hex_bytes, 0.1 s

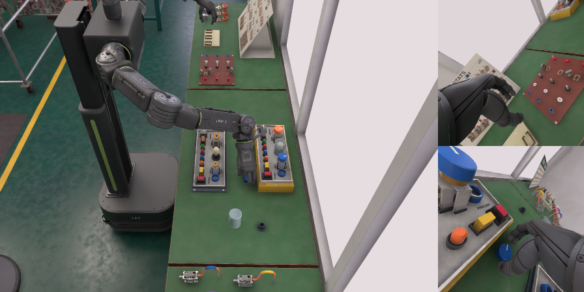R 116 1067 833, 0 100 0, 16 0 -99, 46, tips 12 10 104, 20 68 105, 5 68 105, -8 34 55, -18 33 50. L -49 899 1655, 0 100 0, -96 0 26, 36, tips 13 -15 105, 20 -64 106, 6 -64 105, -9 -34 55, -18 -33 50. Base. Camera 1090, 0 74 68, 100 -1 0

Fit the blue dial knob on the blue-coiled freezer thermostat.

8038048178008008007008008008008008008008008008008008008008008008008008008008008008008BB800800800800800800800800800800800800800800800800800800
